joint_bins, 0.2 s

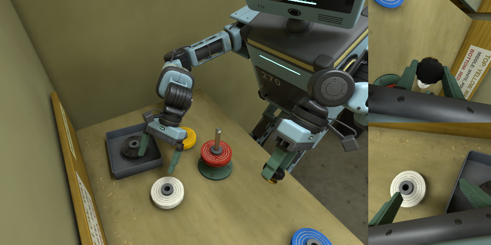R joints 107 14 -72 79 -130 73 44, 683 -9 94, 58 21 -78, 32 -95 -1, 110. L joints 151 58 -102 118 -96 81 150, 531 278 228, 54 3 -84, 84 -1 54, 44. Torso joints 386. Camera 864 425 675, -41 -61 -68, -81 58 -3

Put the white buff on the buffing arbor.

129 110 126 112 130 119 115 255 128 128 128 128 128 128 128 78 128
